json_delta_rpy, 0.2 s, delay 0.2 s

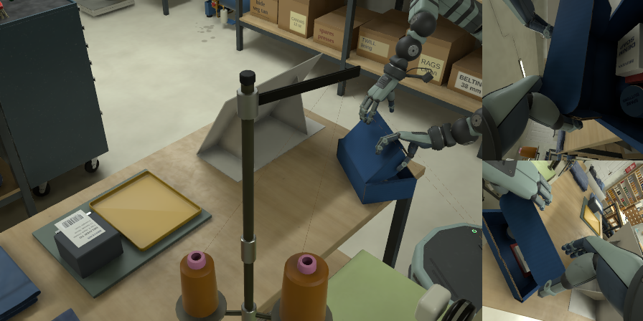R 531 -71 996, -8 -2 -100, 95 30 -8, 80, tips 13 -7 104, 17 86 105, 3 86 105, -10 87 103. L 568 85 956, 63 10 -77, -64 63 -44, 58, tips 11 -4 105, 17 -74 107, 3 -76 105, -11 -75 102. Base. Camera 1201 1065 1808, -17 -77 -61, -97 23 -1

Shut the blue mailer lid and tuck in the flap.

{"right": {"position": {"x": -0.5, "y": 7.9, "z": -1.3}, "rotation": {"roll": -0.2, "pitch": -0.6, "yaw": -3.9}, "grip": 0.82, "thumb": {"thumb_x": 0.0, "thumb_y": 4.6, "thumb_z": 1.5}, "index": {"index_x": 0.0, "index_y": -1.4, "index_z": 0.8}, "middle": {"middle_x": 0.0, "middle_y": -2.2, "middle_z": 0.0}, "ring": {"ring_x": 0.0, "ring_y": -0.7, "ring_z": -0.5}}, "left": {"grip": 0.62, "index": {"index_x": -0.1, "index_y": -0.3, "index_z": -1.1}, "middle": {"middle_x": 0.0, "middle_y": 1.4, "middle_z": 0.0}, "ring": {"ring_x": 0.0, "ring_y": 2.8, "ring_z": 0.0}}}
